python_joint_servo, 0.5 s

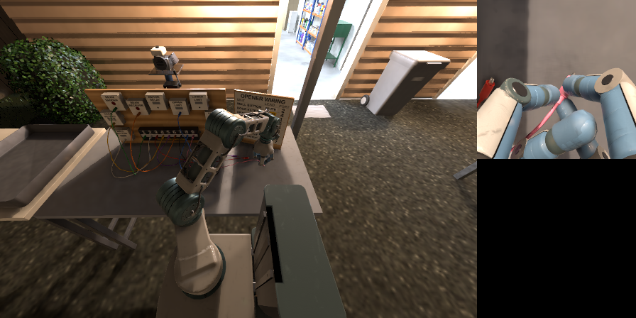R joints 68 65 44 77 -5 61 146, -183 -504 52, 5 0 -100, 10 100 1, 2, tips 0 -8 156, 23 0 158, 0 13 156, 24 0 99. Torso joints 576. Base. Head -90 48. Camera -60 84 727, 0 -67 -74, -100 0 0
arm.servo_j([1.191, 1.130, 0.774, 1.341, -0.079, 1.061, 2.556])
arm.gripper.move(0.002)
arm.move_thumb(0.000, -0.008, 0.156)
arm.move_index(0.023, 0.000, 0.158)
arm.move_middle(0.000, 0.013, 0.156)
arm.move_ring(0.024, 0.000, 0.099)
torso.move(0.576)
base.move(0.000, 0.000, 0.000)
head.move(-1.570, 0.838)

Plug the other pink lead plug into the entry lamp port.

arm.servo_j([1.137, 1.175, 0.671, 1.406, -0.026, 1.080, 2.426])
arm.gripper.move(0.000)
arm.move_thumb(0.000, -0.002, 0.153)
arm.move_index(0.019, 0.000, 0.157)
arm.move_middle(0.000, 0.006, 0.153)
arm.move_ring(0.023, 0.000, 0.099)
head.move(-1.569, 0.838)
